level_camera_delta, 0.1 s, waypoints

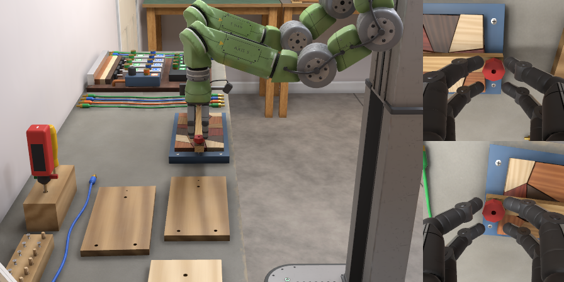R -38 589 1735, 0 100 0, 16 0 -99, 24, tips 19 -20 147, 18 20 147, -18 20 146, -18 -19 146. L -36 589 1427, 0 100 0, -1 0 -100, 23, tips 19 20 146, 18 -20 147, -18 -20 147, -18 19 147. Base. Camera 679, 0 40 92, 100 0 0

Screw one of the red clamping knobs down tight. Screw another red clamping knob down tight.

R500501500499420500499t500499500i500500500m500501500r500500500 L499500500500419500499t500500500i500500500m500499500r500499500 B500500500
